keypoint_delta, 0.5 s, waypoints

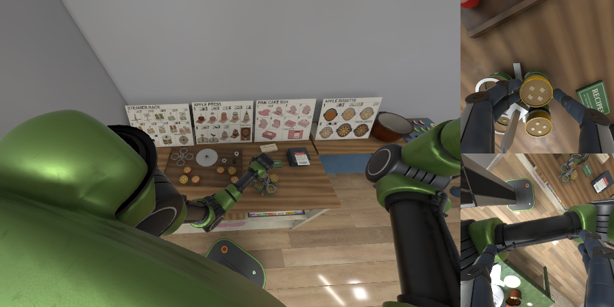R 300 206 17, 0 100 0, 54 0 84, 126, tips 0 -75 146, 12 74 147, -12 74 147. L 200 850 461, 1 100 0, 50 0 87, 48, tips 0 33 145, 12 -32 147, -12 -33 147. Base. Head 33 54. Camera 1706, 0 81 59, 100 0 0

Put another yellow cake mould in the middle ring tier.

R500500500 L499489500503501504498501495t500503500i500498500m500499500 B500500500
